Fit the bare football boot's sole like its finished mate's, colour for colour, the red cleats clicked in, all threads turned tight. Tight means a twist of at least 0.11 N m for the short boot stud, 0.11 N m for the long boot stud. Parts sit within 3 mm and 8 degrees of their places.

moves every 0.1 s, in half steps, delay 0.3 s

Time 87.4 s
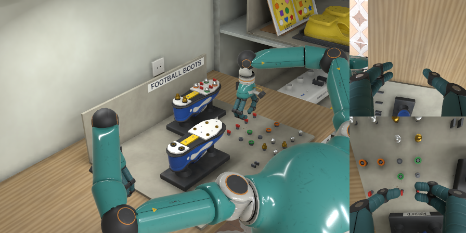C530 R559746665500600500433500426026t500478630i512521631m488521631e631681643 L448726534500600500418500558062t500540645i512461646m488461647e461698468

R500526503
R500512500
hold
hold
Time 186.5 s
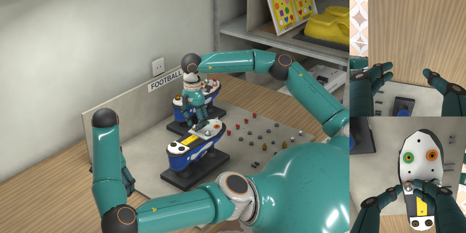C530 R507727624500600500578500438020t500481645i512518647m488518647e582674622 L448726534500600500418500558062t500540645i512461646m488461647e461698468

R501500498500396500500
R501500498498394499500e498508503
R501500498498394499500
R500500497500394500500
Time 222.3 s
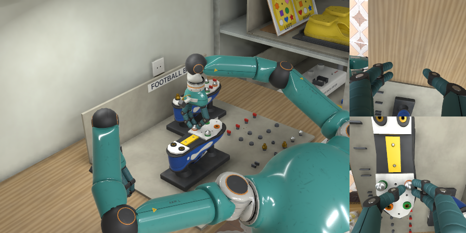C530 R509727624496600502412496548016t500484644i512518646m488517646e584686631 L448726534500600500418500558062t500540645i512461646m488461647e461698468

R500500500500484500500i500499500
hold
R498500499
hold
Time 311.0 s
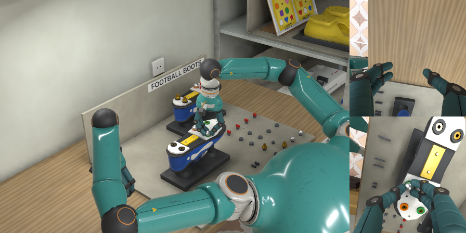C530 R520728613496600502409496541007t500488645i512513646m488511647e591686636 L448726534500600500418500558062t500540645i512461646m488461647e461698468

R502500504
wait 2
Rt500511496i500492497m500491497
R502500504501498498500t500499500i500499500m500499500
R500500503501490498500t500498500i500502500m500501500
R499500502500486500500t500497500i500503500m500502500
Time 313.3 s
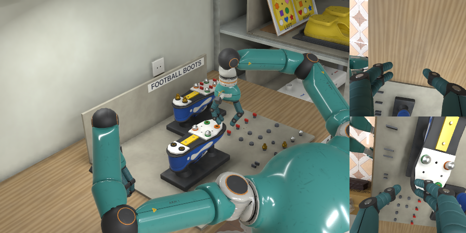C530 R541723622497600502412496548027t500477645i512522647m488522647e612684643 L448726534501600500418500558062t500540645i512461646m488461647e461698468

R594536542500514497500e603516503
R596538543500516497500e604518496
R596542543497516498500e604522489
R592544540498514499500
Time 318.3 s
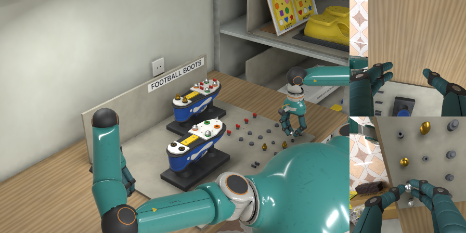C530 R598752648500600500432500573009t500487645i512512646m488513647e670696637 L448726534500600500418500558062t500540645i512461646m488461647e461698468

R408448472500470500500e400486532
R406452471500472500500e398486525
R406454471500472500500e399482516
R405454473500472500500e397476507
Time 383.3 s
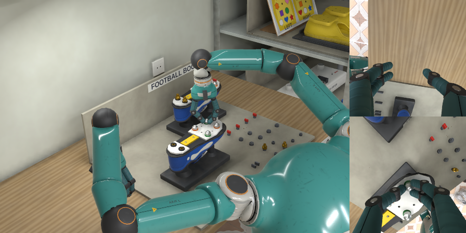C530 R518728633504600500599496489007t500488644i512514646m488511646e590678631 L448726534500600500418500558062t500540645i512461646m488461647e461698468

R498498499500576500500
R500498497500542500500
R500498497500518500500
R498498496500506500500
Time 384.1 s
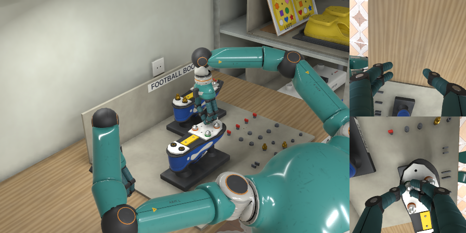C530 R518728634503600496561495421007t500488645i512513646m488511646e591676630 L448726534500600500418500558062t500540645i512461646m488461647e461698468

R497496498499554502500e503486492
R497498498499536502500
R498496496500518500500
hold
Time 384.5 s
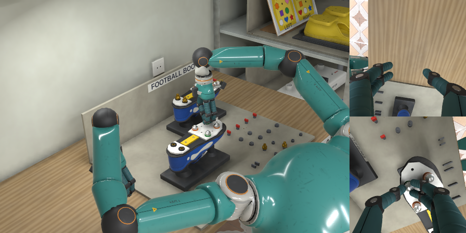C530 R518728634502600496539496408007t500488645i512513646m488510646e591675630 L448726535500600500418500558062t500540645i512461646m488461647e461698468

Rm500488495
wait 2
R495496496500530500500
R497496498502558501500
R496496499500554503500
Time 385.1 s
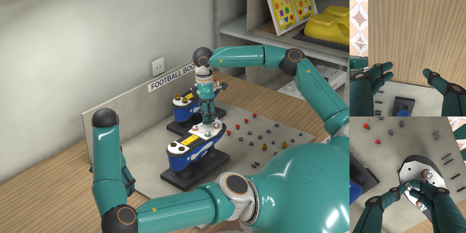C530 R518728634502600496528496404007t500488645i512513646m488510646e592673629 L448726534500600500418500558062t500540645i512461646m488461647e461698468

R494496498499536502500
R494496498500520500500
hold
Rm500485493
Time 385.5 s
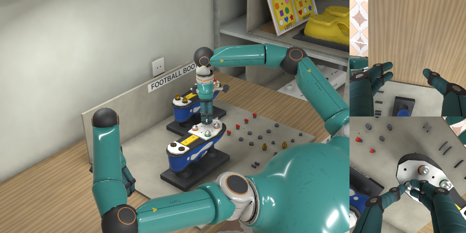C530 R519728634500600496495496400007t500488645i512512646m488512647e593672629 L448726534500600500418500558062t500540645i512461646m488461647e461698468

hold
hold
R492498497500498503500t500509496i500493497m500492497
R492498497500494503500t500501500i500499500m500500501
R492498497499486502500t500499500i500502500m500502500
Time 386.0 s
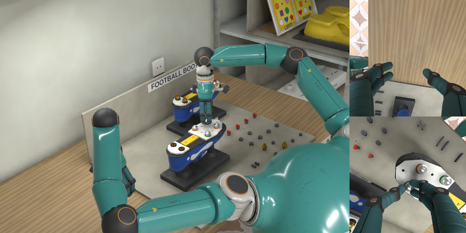C530 R519728634501600496490496401007t500488645i512512646m488512647e593672628 L448726534500600500418500558062t500540645i512461646m488461647e461698468

R492498497499476502500t500498500i500503500m500503500
R494500498500452500500t500498499i500503499m500505499
R500502497500428500500t500498499i500503500m500504500
R502502497500418500500i500502500
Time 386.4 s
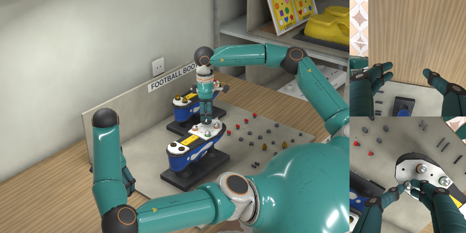C530 R518727634500600495497495400012t500485646i512514646m488513647e593672628 L448726534500600500418500558062t500540645i512461646m488461647e461698468

R503502500500416500500i500501500
R500502500500416500500m500502500
R501502498500416500500t500499501e498506503
R501500498500416500500t500498501i500501501
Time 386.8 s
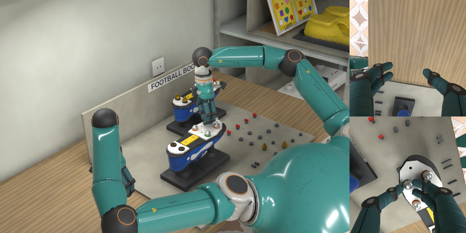C530 R518727633502600496547496412017t500483645i512517646m488517647e591674629 L448726534500600500418500558062t500540645i512461646m488461647e461698468

R501500498500422500500
R498500499500442500500
R498500499500466500500
R498500499500486500500
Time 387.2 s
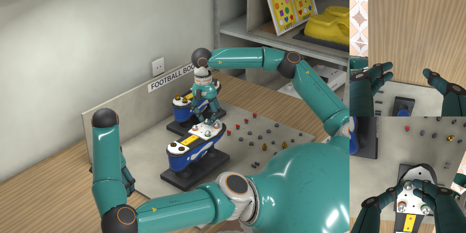C530 R518728633504600499593496463020t500481645i512518647m488518647e591677631 L448726534500600500418500558062t500540645i512461646m488461647e461698468

R500500500
hold
R500500500500500500500
R500500500
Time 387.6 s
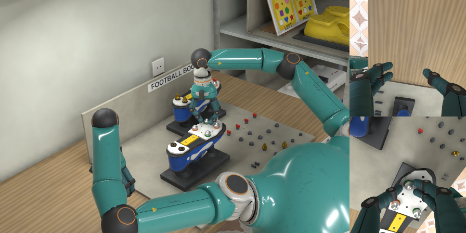C530 R518727633504600499597496478021t500481646i512518647m488519647e590678631 L448726534500600500418500558062t500540645i512461646m488461647e461698468

hold
Rt500504500i500495500m500495500
R500500503t500505500
Rt500505500i500494500m500495500
R500500503500502500500t500505500i500500499m500494500
Rt500505500m500494500
Rt500503499i500495499m500497499
R500500500500502500500t500509495i500489497m500493496
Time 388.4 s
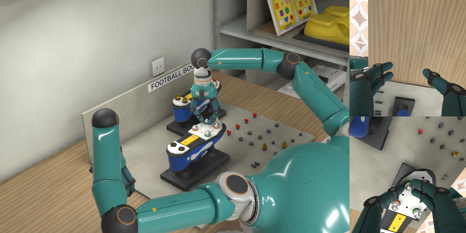C530 R518727633504600499597496478012t500485646i512515647m488514647e590678631 L448726534500600500418500558062t500540645i512461646m488461647e461698468

Rt500513494i500486496m500490495
Rt500514493i500487495m500489495
R499500502m500491496
R499500502500506500500
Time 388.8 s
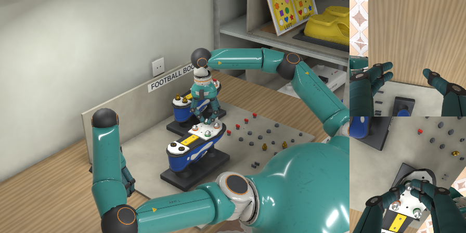C530 R518727633504600499597496476008t500487645i512514647m488511646e590678631 L448726534500600500418500558062t500540645i512461646m488461647e461698468

R499500502500526500500i500487495
R499500502500546500500t500515492i500486494m500489495
R499500502500556500500t500515493
R499500502500556500500t500517492i500484494m500487495
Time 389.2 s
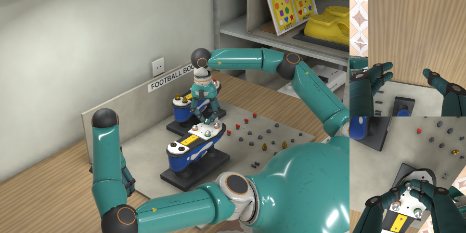C530 R518727633504600499596496472007t500488645i512514647m488511646e590678631 L448726534500600500418500558062t500540645i512461646m488461647e461698468

R499500502500546500500t500519491i500483493m500486494
R500500500500532500500
R500500500500518500500i500482492m500489495
hold
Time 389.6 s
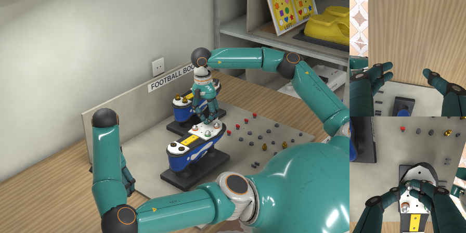C530 R518727634503600497576495435005t500489644i512514647m488509645e590676630 L448726534500600500418500558062t500540645i512461646m488461647e461698468

hold
R500502500500498500500t500514494i500486495m500492497
R500502500500496500500t500505498i500495499m500497499
R501502498500490500500t500499500i500501500m500501500
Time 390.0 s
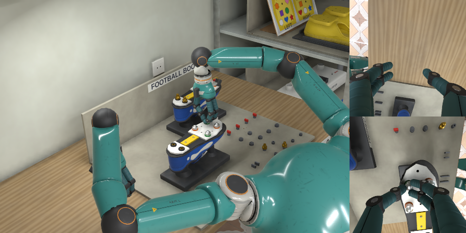C530 R518727634503600497571495429004t500489644i512513646m488508645e590676630 L448726534500600500418500558062t500540645i512461646m488461647e461698468

R503504500500486500500t500498500i500502500m500502500
R503504502500486500500t500497499i500503499m500504500
R503502502500490500500t500497500i500504500m500506501
R503502502500494500500t500491500i500508499m500514501
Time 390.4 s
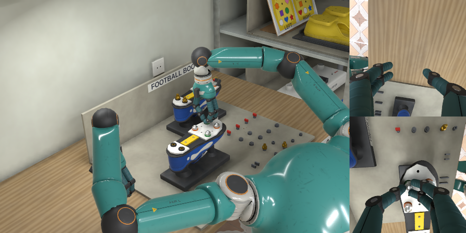C530 R518727634503600497575496434008t500487645i512515647m488508645e591676630 L448726534500600500418500558062t500540645i512461646m488461647e461698468

Rt500492501i500507500m500516502
R500500503i500503500m500511501
Rm500503501
R500498500m500499500
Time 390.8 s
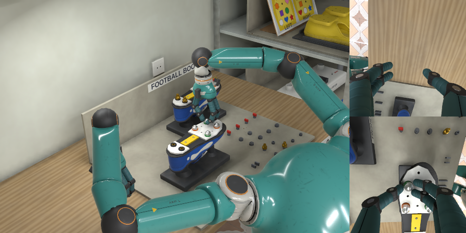C530 R518728634503600497578496438025t500479645i512522646m488520646e591677631 L448726534500600500418500558062t500540645i512461646m488461647e461698468

R500490500m500498500e498490493
R501480498500498500500
R504468498500490500500
R510462500500478500500
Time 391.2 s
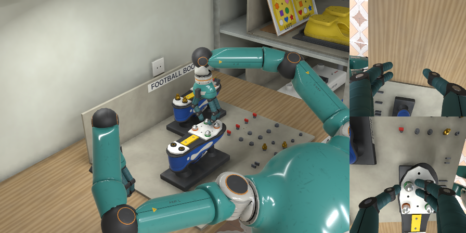C530 R518727634503600497579496438028t500477645i512522646m488523646e591676630 L448726534500600500418500558062t500540645i512461646m488461647e461698468

R526466502499456502500
R545474504498434503500
R561490506498418503500
R569504505499412502500
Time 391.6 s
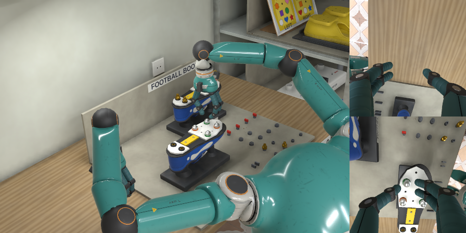C530 R520720634503600498586496448028t500477645i512522646m488522646e591674629 L448726534500600500418500558062t500540645i512461646m488461647e461698468

R572516505499410502500e573512533
R572524505497410500500e574518531
R569528505497410500500e568524529
R566532505499410502500e568528527
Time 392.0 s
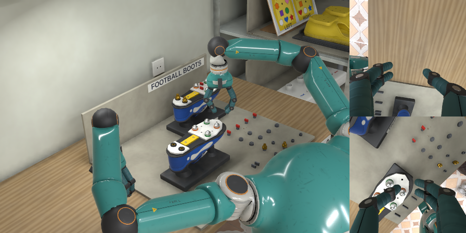C530 R533719635502600498600498507028t500477645i512522646m488522646e604674635 L448726534501600500418500558062t500540645i512461646m488461647e461698468

R565538504499410502500e567532524
R565542504497410500500e565534520
R562544505497410500500e562532515
R558546504497412500500
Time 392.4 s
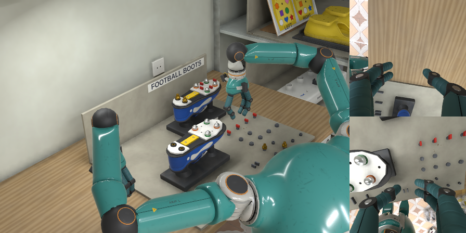C530 R548725636502600499573499569028t500477645i512522646m488522646e619679642 L448726534501600500418500558062t500540645i512461646m488461647e461698468

R553550503499410502500
R550554503499410502500
R542552504500410500500
R535550504500410500500e537524501
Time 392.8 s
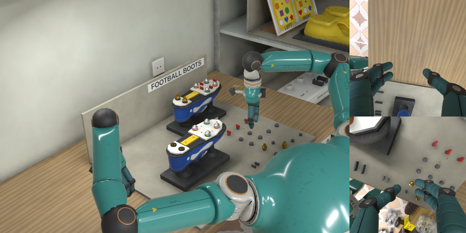C530 R563737637501600499506501600028t500477645i512522646m488522646e636688646 L448726534501600500418500558062t500540645i512461646m488461647e461698468

R526546502500410500500
R519540502500412500500
R512534501498426499500
R506528499500444500500
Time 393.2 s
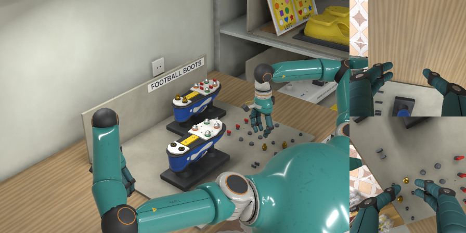C530 R570747638500600500449500586028t500477645i512522646m488522646e644694646 L448726534500600500418500558062t500540645i512461646m488461647e461698468

R503520500500466500500
R500514500500486500500
hold
R500502500
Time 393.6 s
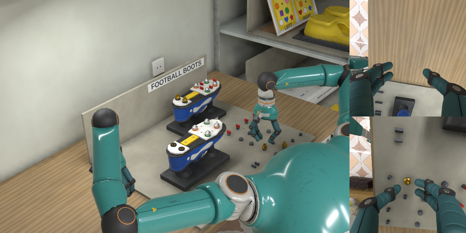C530 R573754638500600500413500549028t500477645i512522646m488522646e647699647 L448726534500600500418500558062t500540645i512461646m488461647e461698468

hold
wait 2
R502518497
R505534494e503504500
R505532496e506502499
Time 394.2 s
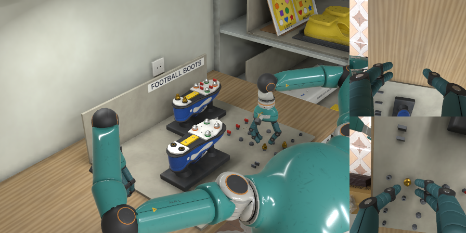C530 R573755638500600500412500548028t500477645i512522646m488522646e647699647 L448726534500600500418500558062t500540645i512461646m488461647e461698468

R501516498e502508501
R500508500e497504500
R500504500e500500500
hold
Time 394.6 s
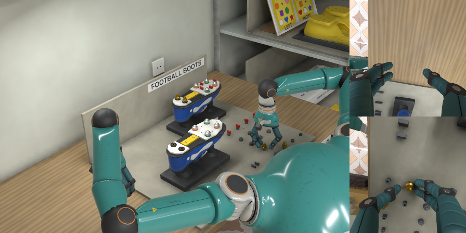C530 R573761637500600500413500548028t500477645i512522646m488522646e648701647 L448726534500600500418500558062t500540645i512461646m488461647e461698468

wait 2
Rt500505500i500495500m500496500
hold
Rt500505500i500495500m500496500
Rt500505500i500495500m500495500
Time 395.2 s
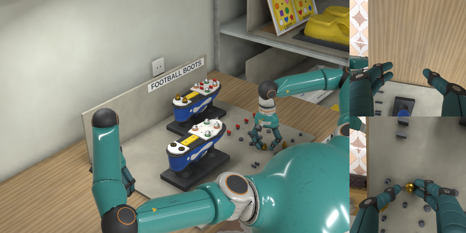C530 R573761637500600500412500548028t500477645i512522646m488522646e648701647 L448726534500600500418500558062t500540645i512461646m488461647e461698468

Rt500505500i500495500
Rt500505500i500495500m500495500
Rt500505500i500495500m500495500
Rt500501500i500499500m500499500
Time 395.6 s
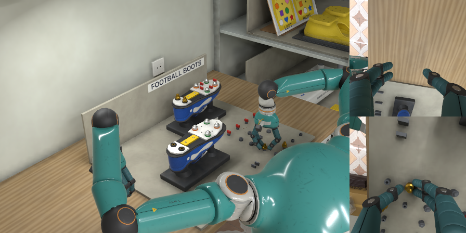C530 R573761637500600500412500548015t500484645i512516647m488517646e648701647 L448726534500600500418500558062t500540645i512461646m488461647e461698468

Rt500505497i500496498m500497498
Rt500509496i500493497m500494497
Rt500511495i500492497m500492497
hold
Ri500492497m500492497
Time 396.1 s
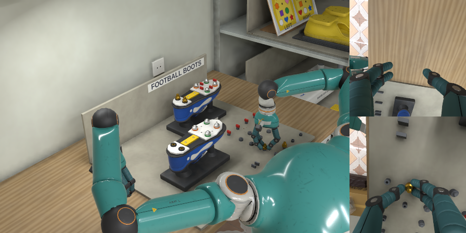C530 R573761637500600500412500548011t500486646i512514647m488515647e648701647 L448726534500600500418500558062t500540645i512461646m488461647e461698468

hold
hold
R500496500
R500490500
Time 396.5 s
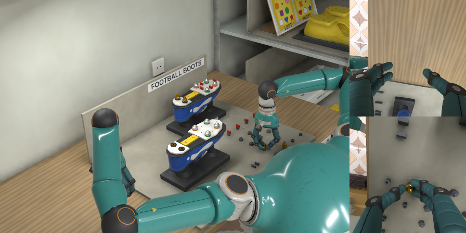C530 R573761637500600500412500548009t500488645i512513646m488514646e648701647 L448726534500600500418500558062t500540645i512461646m488461647e461698468

R500476500
R497462498500498500500
R488442493500496500500
R475426486500492500500
R457420477500488500500
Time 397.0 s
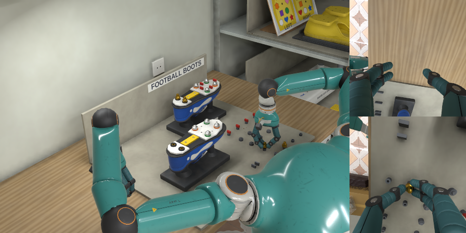C530 R573757637500600500412500548009t500488645i512513646m488514646e648699647 L448726534500600500418500558062t500540645i512461646m488461647e461698468

R443422469498486499500e432464501
R432430463498486499500e417462497
R426438459500486500500e412466493
R423444456500484500500e408470488
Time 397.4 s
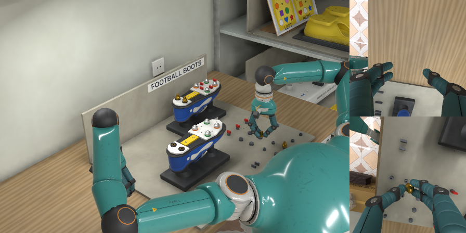C530 R568744634500600500410499543009t500488645i512513646m488514646e642695647 L448726534500600500418500558062t500540645i512461646m488461647e461698468

R418450455500484500500e408472482
R417456454500484500500e408472475
R415460453502484501500
R415464453500486500500
